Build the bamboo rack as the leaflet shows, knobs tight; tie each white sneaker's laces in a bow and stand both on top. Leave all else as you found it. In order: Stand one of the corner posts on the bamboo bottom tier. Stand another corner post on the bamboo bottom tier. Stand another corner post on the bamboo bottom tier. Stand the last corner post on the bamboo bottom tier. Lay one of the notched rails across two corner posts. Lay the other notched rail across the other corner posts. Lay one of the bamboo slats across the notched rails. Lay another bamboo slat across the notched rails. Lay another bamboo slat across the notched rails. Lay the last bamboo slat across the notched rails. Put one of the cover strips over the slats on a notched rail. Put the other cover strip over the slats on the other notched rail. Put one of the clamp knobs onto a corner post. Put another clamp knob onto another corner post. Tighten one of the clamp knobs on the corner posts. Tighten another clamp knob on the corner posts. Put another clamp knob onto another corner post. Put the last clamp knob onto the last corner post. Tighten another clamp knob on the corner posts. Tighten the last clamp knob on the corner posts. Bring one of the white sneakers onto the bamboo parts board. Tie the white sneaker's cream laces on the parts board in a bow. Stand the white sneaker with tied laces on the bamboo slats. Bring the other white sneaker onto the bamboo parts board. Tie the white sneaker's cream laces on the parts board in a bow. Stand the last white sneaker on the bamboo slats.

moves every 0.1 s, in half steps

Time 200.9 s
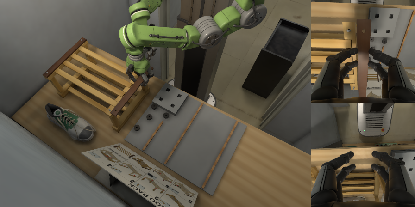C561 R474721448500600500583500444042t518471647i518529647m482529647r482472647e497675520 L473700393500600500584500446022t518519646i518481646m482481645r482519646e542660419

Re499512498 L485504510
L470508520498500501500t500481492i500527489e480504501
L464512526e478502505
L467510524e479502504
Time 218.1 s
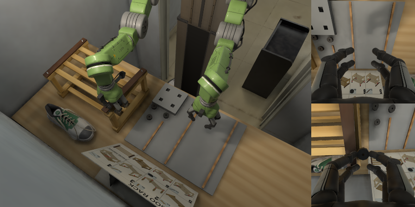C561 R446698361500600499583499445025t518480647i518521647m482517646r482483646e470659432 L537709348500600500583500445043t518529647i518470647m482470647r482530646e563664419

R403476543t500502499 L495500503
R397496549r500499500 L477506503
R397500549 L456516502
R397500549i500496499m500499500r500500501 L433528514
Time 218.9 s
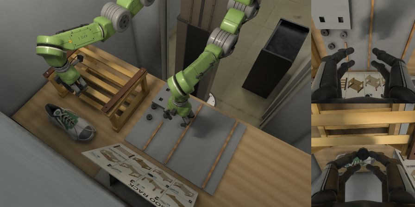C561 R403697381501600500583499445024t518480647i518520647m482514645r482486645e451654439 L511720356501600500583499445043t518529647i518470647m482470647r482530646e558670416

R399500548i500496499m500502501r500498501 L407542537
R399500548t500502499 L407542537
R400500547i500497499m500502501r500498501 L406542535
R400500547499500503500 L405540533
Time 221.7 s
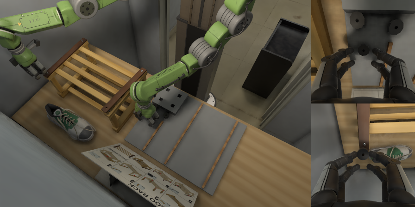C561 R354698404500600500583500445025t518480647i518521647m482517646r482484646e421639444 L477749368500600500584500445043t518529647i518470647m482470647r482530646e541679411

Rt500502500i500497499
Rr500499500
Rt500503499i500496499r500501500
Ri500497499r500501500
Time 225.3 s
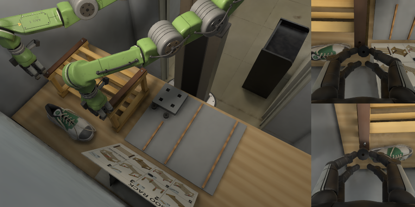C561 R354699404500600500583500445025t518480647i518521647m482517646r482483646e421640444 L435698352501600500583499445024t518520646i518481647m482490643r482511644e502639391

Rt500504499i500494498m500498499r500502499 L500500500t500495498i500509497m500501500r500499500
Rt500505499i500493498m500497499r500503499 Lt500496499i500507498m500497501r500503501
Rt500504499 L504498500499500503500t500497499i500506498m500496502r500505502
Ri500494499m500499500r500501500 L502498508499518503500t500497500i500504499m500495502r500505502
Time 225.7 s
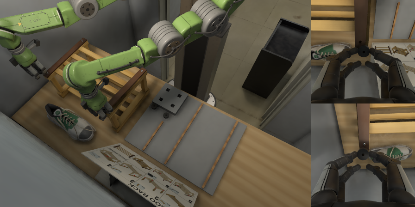C561 R354698404500600500583500445024t518480647i518520646m482515645r482486645e421640444 L435698352500600500583500444024t518521647i518481647m482488645r482514645e502639391

Rt500503499i500495499m500501501r500499501 L497498524500550500500
Ri500496499m500502501r500498501 L495500539500574500500t500497499
Rt500502500r500498501 L494498541500584500500i500503499r500501500
Ri500497499m500502500 L496498540500584500500t500498499m500498500r500502500
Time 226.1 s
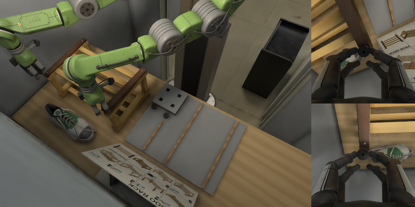C561 R354699404500600500583500445025t518480647i518520647m482516646r482484646e421640444 L433698359500600500543500410025t518521647i518480647m482485646r482516646e502640395

Rt500502499r500498500 L496496540499584498500
L496500540499584498500t500497499i500505499m500501500r500499500
L495498539502584499500t500494498i500508498m500504499r500496499
L495498539502582499500t500493498i500510497m500506498r500494498
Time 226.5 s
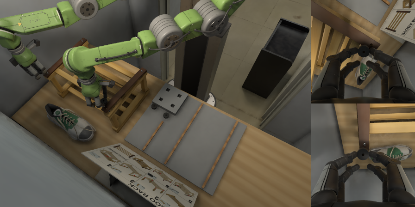C561 R354699404500600500583500445025t518480647i518521647m482517646r482483646e421640444 L431698367500600500483500401024t518521647i518481647m482486645r482515645e502640399

Rt500505499i500494499m500497500r500503500 L493498539500584500500i500509497
Rt500506499i500492498m500495499r500505499 L499508532500568500500t500495499i500508498m500501500r500499500
L504520516500538500500t500496499i500506498m500498501r500502501
Rt500504499i500493498m500499500r500502500 L508522503500514500500t500497499i500505498m500497501r500503501
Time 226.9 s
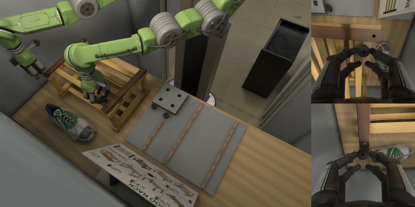C561 R354699404500600500583500445024t518481647i518520647m482513645r482487645e421640444 L430701372500600500446500416024t518521647i518481647m482488645r482513645e502640402

Ri500495498m500501500r500499500 L513512495500504500500t500497499i500504499m500496501r500504501
Rt500503499m500503501r500497501 L512500494t500498499i500503499
Rt500502499i500496499 L512498496r500503501
Rm500503500 L511500499t500496499i500505499r500501500
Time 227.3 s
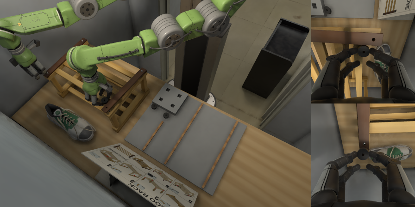C561 R354699404500600500583500445024t518480647i518521647m482515646r482485646e421640444 L432702371500600500445500416025t518521647i518480647m482485645r482516646e504641402

Ri500497499m500502500r500498500 L509498500t500494499i500508498m500503499r500496499
L508496498t500493498i500510497m500506498r500494498
Rt500502499 L508498498m500505499
L510500497t500495499i500508498m500501500r500499500
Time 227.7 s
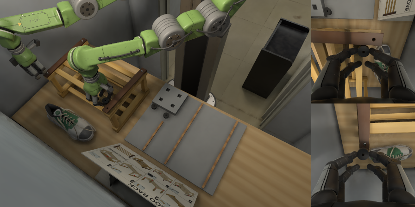C561 R354699404500600500583500445025t518480647i518521647m482517646r482483646e421640444 L433702371500600499445500416024t518520647i518481647m482489644r482512644e504642402

L510498497t500497499i500506498m500497501r500503501
Rt500504499i500494499m500498500r500503500 Li500505498m500496501r500504501
Rt500506499i500492498m500496499r500505499 Lt500498499i500504499m500496501r500504501
Rm500495499 Li500503499m500497501r500503501
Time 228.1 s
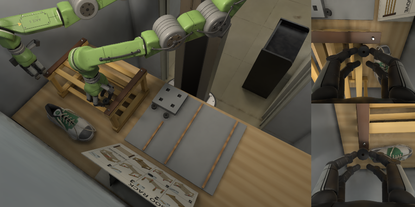C561 R354699404500600500583500445024t518480647i518520647m482516646r482485646e421640444 L433702370500600500445500416025t518521647i518481647m482486645r482515645e505642402

Rt500505498i500493498m500498499r500502499
Rt500504498i500495498m500501500r500499500 Lt500496499i500505499m500501500r500499500
Rt500503499i500496499m500503501r500497501 Lt500495499i500507498m500503499r500497499
Rt500502499m500503501 L505498502
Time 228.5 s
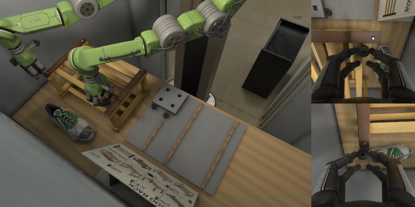C561 R354699404500600500583500445024t518480647i518521647m482515645r482486645e421640444 L433702370500600500445500416024t518521647i518480647m482487645r482515645e505642402

Rt500502500i500496499m500503501r500497501 L507498501
Ri500497499 L507498501t500497499i500506498m500499500r500501500
Rr500498500 Li500505499m500498501r500502501
Rt500502499 Lt500498499i500504499m500497501r500503501
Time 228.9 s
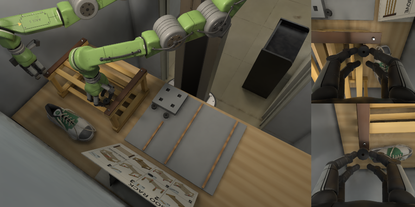C561 R354699404500600500583500445025t518480647i518521647m482517646r482483646e421640444 L434702370500600500445500416025t518521647i518480647m482486645r482515645e505642402

Rm500501500
R506498503 L504496500i500503499m500498501
R514500511 L507488492t500497499i500504499m500499500
R525504518t500504499i500494499m500497500r500503500 L510480484t500495499i500506498m500502499r500498499
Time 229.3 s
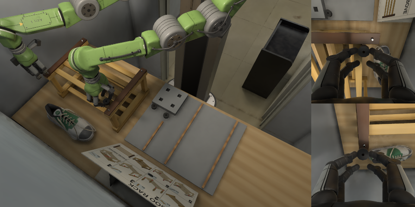C561 R356699405500600500583500445025t518480647i518521647m482518646r482483646e422641445 L434701369500600500445500416025t518521647i518480647m482485646r482516646e505642401

R523510518t500506499i500493498m500495499r500504499 L514484470i500507498m500503499r500497499
R514514511i500492498r500504499 L517494464t500495499i500508498m500503499
R506514503502500499500t500504498i500494498m500499499r500502499 L515504468i500507498
R505512502t500503499i500495499m500501500r500499500 L510510479t500497499i500506498m500499500r500501500
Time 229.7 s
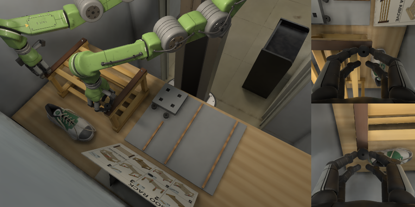C561 R358702407500600500583500445024t518481647i518520647m482513645r482486645e424646447 L436700363500600500445500416024t518521647i518481647m482487645r482514645e506640398

R504506500i500496499m500503501r500498501 L506512490i500504499m500498501r500502501
Rt500502499r500497501 L506512499t500498499
Ri500497499 L505506502i500503499m500498501r500502501
Rm500502500
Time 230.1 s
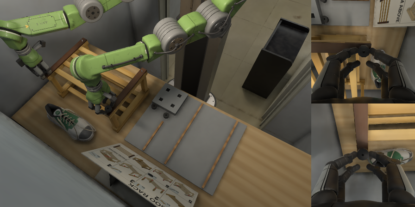C561 R358703407500600500583500445025t518480647i518520647m482516646r482484646e424646447 L436703361500600500445500416025t518521647i518480647m482485646r482516646e506641397

Rr500498500 Lr500502500
Rt500504500i500496499m500500499r500501500 Lt500496499i500504499r500500499
Rt500505499i500493498m500496499r500503499 Li500505498m500502499r500498499
Rt500507498i500491497m500494498r500506498 Lt500495499i500507498m500503499r500497499
Rt500509497i500487496m500492497r500508497 Lt500492498i500512496m500508497r500492498
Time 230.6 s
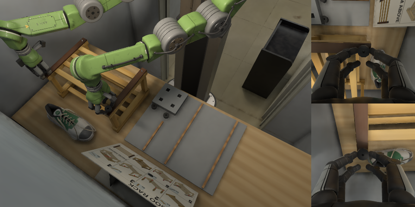C561 R358703406500600500583500445023t518481647i518520646m482513644r482487645e424646447 L436703361500600500445500416024t518521647i518481647m482487645r482515645e506641397

Rt500508497i500488496m500494498r500506498 Lt500488496i500518494m500512495r500488496
R502498504500514500500i500489497m500498500r500502500 L505498504500514500500i500516494m500509496r500491496
R498498505500540500500t500506498i500491497m500501501r500499500 L507498505500540500500t500490497i500514495m500503499r500497499
R497496511500572500500i500492498m500503501r500497501 L511498508502572499500t500493498i500511497m500498502r500502501
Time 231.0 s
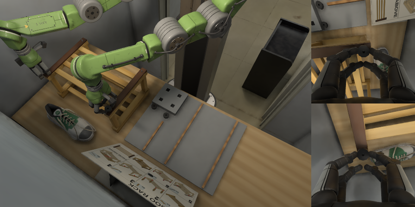C561 R357703407500600500571500430023t518481647i518520646m482510644r482490644e424646447 L437703362500600500430500429023t518520647i518481647m482494642r482508643e506641398

R496496513500596500500t500504499i500493498m500504501r500496501 L515498508502596499500t500494498i500509497m500496502r500504502e508498503
R498498517498612501500i500494498e496506505 L518500509500612500500t500495499i500507498m500495502r500505502e511508503
R500498518501616502500 L521500505500616500500t500496499i500506498m500495502r500505502e511508503
R506498520500616500500t500505498i500493498m500500501r500500501 L521498501500618500500t500497499m500495501r500504501e509502500
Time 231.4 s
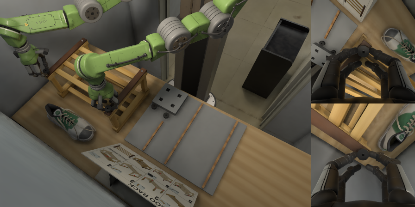C561 R356703410500600500499500400024t518480647i518520646m482513645r482487645e423648448 L440703363500600500400500501024t519520647i518480647m482489645r482513645e509642399

R507498519500618500500t500506498i500491498m500498500r500502500 L520500499502618499500i500505499m500496501r500504501e508496498
R509498518500618500500t500507498i500490497r500503499e497510504 L518500495502618499500t500498499e504502495
R515498515500618500500t500506498i500491497r500502499e508514507 L516500492500618500500t500496499i500507498m500501500r500499500e503500494
R518498513500618500500i500492498m500501500r500499500e505512504 L514500488500618500500t500493499i500511497m500505499r500495499e503502494
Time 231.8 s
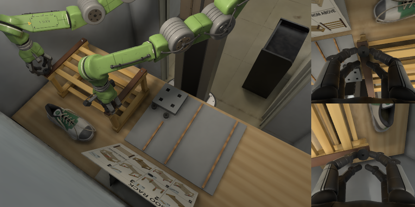C561 R358703414500600500423500436023t518481647i518520646m482511645r482489644e425652450 L443703361499600500436500576024t519520647i518480647m482487645r482515645e511643399

R521498510500616500500t501505499i500493498m500502500r500498501e510522506 L511500487499616498500t500492498i500513496m500507498r500493498e498492492
R517498507500594500500t501504499i500494499r500497501e507520501 L510500488499602498500i500512496m500505498r500496498
R513498503500558500500m500502501e502508499 L506500490502580499500t500495498i500510497m500500499r500501500e495500491
R507498501502524499500t500503499i500495499m500502501 L503500494502550499500t500496499i500508498m500496501r500504501
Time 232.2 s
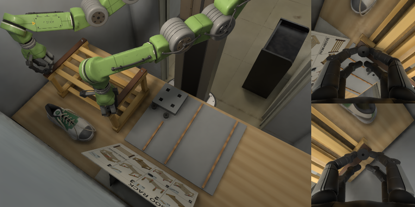C561 R360703415500600500401500488024t519480647i518520647m482514645r482487645e427656451 L444703359500600500497500600024t519520647i518480647m482491644r482511644e512642397

Rr500498501 L504500498500522500500t500497499i500507498m500495502r500505502
R503498501500502500500m500502500 Li500506498m500496502
Lt500497499i500505499m500497501r500503501
Rr500499500 L504500503500500500500
Rt500502499i500498499 Lt500499499i500502499m500499500r500501500
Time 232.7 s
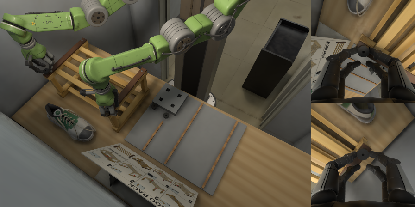C561 R360703415500600500401500490024t518480647i518520647m482516645r482485646e427656451 L444703359500600500502500600025t519520647i518480647m482486646r482515646e512642397

Rt500501500i500499500m500499500r500501500 Lt500501500i500501500m500501500r500499500
Rt500499500i500501500m500500501r500499500 Li500499500m500501500r500500499
Rt500498500i500502500m500501500r500498500 Lt500502500i500499500m500499500r500501500
Rt500497500i500503500m500503500r500497500 Lt500502500i500498500m500498500r500503500
Rt500497500i500503500m500503500r500497500 L503498501t500503500i500497500m500496500r500503500
Rt500493500i500507500m500510501r500490501 Lt500507500i500493500m500488501r500510501
Rt500495500i500505500m500509501r500490501 Lt500505500m500488501r500510501
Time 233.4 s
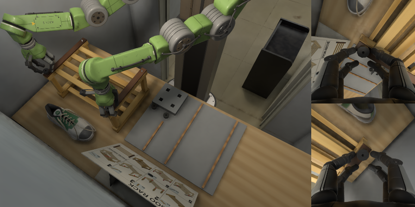C561 R360703415500600500401500490037t518473647i518526647m482522646r482478646e427656451 L444703359500600500502500600037t519527647i518474647m482479646r482521646e512642397

Rm500508501
Rm500504500r500496500 Li500499499
Rr500498500 Lm500498500r500502500
Rm500501500
R503498501500484500500 L504498503500486500500m500499500
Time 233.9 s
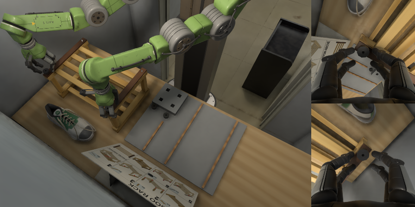C561 R360703415500600500401500490040t518472647i518528647m482527647r482473647e427656451 L444703359500600500502500600040t519528647i518472646m482473647r482527646e512642397

R498498501500458500500 L504498507500460500500
R495498498500430500500 L501498511500430500500
R490496494500404500500 L500498513498404501500
R490496489498388501500 L497498515498388501500
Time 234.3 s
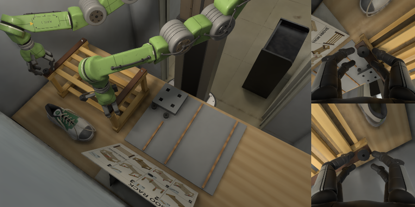C561 R359703414501600500411501454041t518472647i518528647m482528647r482472647e425653451 L443703360500600500466500594041t519528647i518472646m482472647r482527646e511645398

R492496488498384501500 L493500513499384503500
R495496487498384501500 L491498509501384502500
R498496483499384503500 L491498509500382500500
R502498483501384502500 L488498506500382500500
